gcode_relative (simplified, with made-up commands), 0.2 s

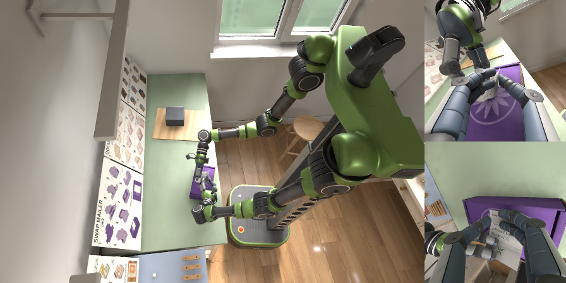R 502 -19 81, 10 52 -85, -10 -84 -53, 12, tips 0 -16 145, 12 13 146, -12 14 146. L 449 -5 92, 16 -98 -16, -89 -7 -46, 0, tips 0 10 144, 12 -7 147, -12 -6 146. Base. Camera 488 546 1387, -4 -53 -85, -100 -2 6

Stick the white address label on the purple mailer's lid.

T1 G91 G1 X0.0 Y0.0 Z0.0 A0.0 B0.0 C0.0 S21.7
T1 M100 (middle) 0.0 1.2 0.6
T2 G91 G1 X-9.1 Y1.5 Z2.6 A0.0 B-3.0 C-0.2 S17.8
T2 M100 (thumb) 0.0 8.6 0.3
T2 M100 (index) 0.0 -7.8 -0.2
T2 M100 (middle) 0.0 -9.4 0.1
